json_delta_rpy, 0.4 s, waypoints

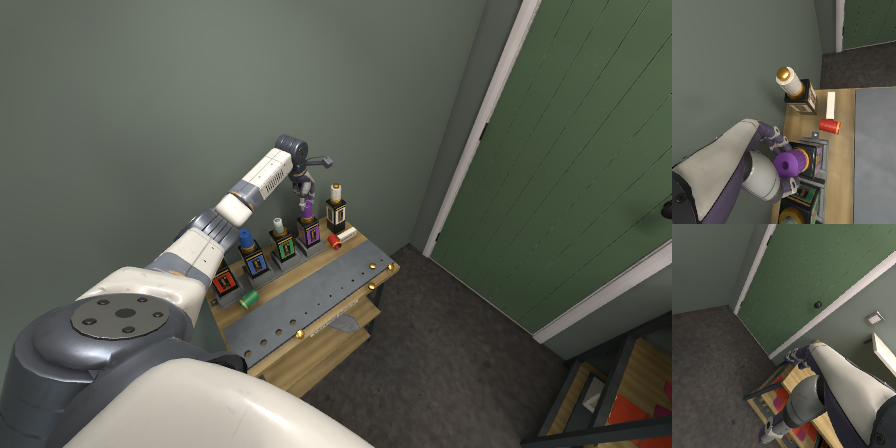R 428 -456 392, 0 0 -100, 100 0 0, 96, tips 15 -12 123, 21 106 124, 4 106 125, -13 107 122, -28 104 102. L 611 476 230, -35 -12 -93, -87 -33 37, 35, tips 15 -20 124, 24 -70 125, 6 -71 125, -9 -40 58, -21 -40 53. Base. Head 32 44. Camera 120 44 765, 61 38 -69, 53 -85 0

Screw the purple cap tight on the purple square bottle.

{"right": {"position": {"x": -0.4, "y": -0.1, "z": 0.1}}, "left": {"position": {"x": 0.4, "y": -1.8, "z": -0.1}, "rotation": {"roll": -0.7, "pitch": 0.0, "yaw": -51.3}, "grip": 0.21, "thumb": {"thumb_x": 2.1, "thumb_y": -29.6, "thumb_z": -9.0}, "index": {"index_x": -2.4, "index_y": 16.6, "index_z": -4.8}, "middle": {"middle_x": -0.2, "middle_y": 14.0, "middle_z": -5.8}, "ring": {"ring_x": -1.0, "ring_y": -1.5, "ring_z": -1.9}, "little": {"little_x": 0.2, "little_y": -0.7, "little_z": -0.7}}, "base": {"forward": 0.0, "left": 0.1, "turn_left": 0.0}}
